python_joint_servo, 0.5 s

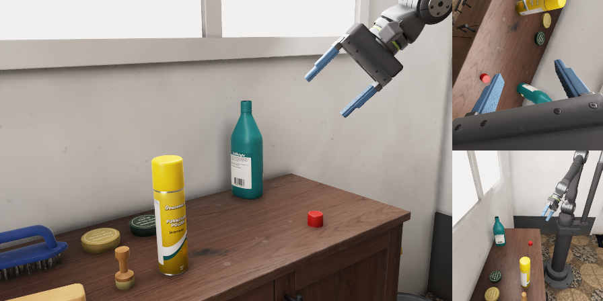R joints -59 -6 116 -18 28 -70, 275 366 1116, 48 52 -71, 42 57 70, 85. Camera -248 969 1205, 79 -56 -24, -58 -82 -3
arm.servo_j([-1.033, -0.112, 2.018, -0.316, 0.483, -1.222])
arm.gripper.move(0.085)

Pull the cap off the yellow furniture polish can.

arm.servo_j([-1.042, 0.225, 1.783, -0.160, 0.381, -0.597])
